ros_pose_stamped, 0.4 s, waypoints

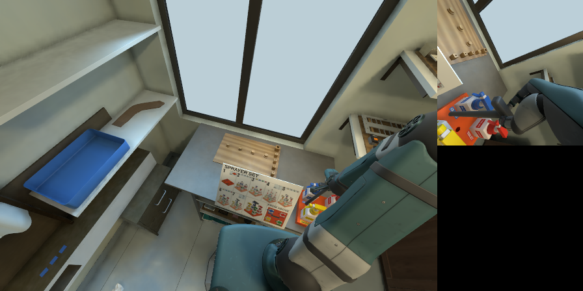R 420 -260 316, -5 -39 -92, 99 -13 0, 6, tips 16 32 124, 15 61 125, 7 45 63. Base. Camera 14 186 1028, 60 11 -79, 19 -98 0
pose: {position: {x: 0.4200, y: -0.2604, z: 0.3161}, orientation: {x: 0.735, y: 0.648, z: -0.152, w: 0.132}}
gripper: {position: 0.0063}
thumb: {thumb_x: 0.0158, thumb_y: 0.0315, thumb_z: 0.1238}
index: {index_x: 0.0155, index_y: 0.0611, index_z: 0.1247}
middle: {middle_x: 0.0068, middle_y: 0.0447, middle_z: 0.0626}
base: {forward: 0.0000, left: 0.0000, turn_left: 0.000}

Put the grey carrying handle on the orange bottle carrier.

pose: {position: {x: 0.4056, y: -0.3255, z: 0.3110}, orientation: {x: 0.774, y: 0.599, z: -0.161, w: 0.122}}
gripper: {position: 0.0000}
thumb: {thumb_x: 0.0171, thumb_y: 0.0481, thumb_z: 0.1184}
index: {index_x: 0.0184, index_y: 0.0455, index_z: 0.1192}
base: {forward: 0.0000, left: 0.0000, turn_left: 0.001}
